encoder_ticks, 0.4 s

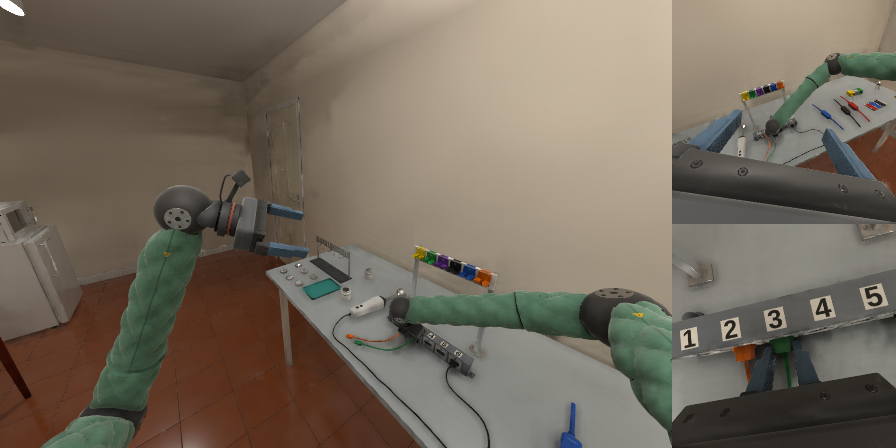R joints 86 36 -114 88 -123 73 114, 895 -279 33, 31 -38 -87, -77 -64 0, 25. L joints 48 29 -10 134 -96 82 -16, 599 103 587, 35 -89 -31, -91 -23 -35, 110. Torso joints 746. Camera 155 6 750, 95 4 -31, 4 -100 0
3021,2462,754,3047,647,2879,3349,25,2599,2374,1937,3574,951,2983,1867,110,746

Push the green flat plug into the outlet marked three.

3021,2462,752,3058,631,2884,3363,15,2599,2375,1939,3577,951,2984,1870,110,746
